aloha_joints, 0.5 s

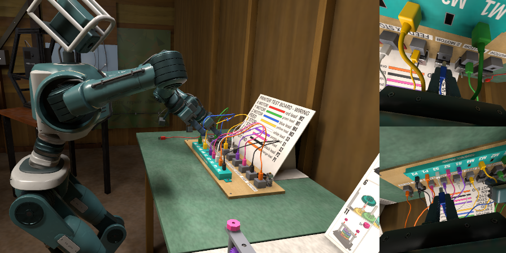R joints 113 28 -113 121 55 -74 102, 497 -76 168, 71 0 -71, 0 100 -1, 13. L joints 99 26 -118 87 51 -50 84, 649 126 84, 70 0 -71, 0 100 0, 13. Torso joints 335. Base. Camera 169 -1109 467, 25 93 -25, 97 -25 3
[1.733, 0.450, -2.060, 1.515, 0.891, -0.880, 1.463, 0.12, 1.978, 0.485, -1.976, 2.106, 0.965, -1.283, 1.773, 0.12, 0.335, 0.000, 0.000, 0.000]

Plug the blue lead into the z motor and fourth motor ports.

[1.698, 0.435, -2.063, 1.492, 0.850, -0.873, 1.484, 0.00, 1.979, 0.485, -1.976, 2.106, 0.964, -1.284, 1.773, 0.00, 0.335, 0.000, 0.000, 0.000]
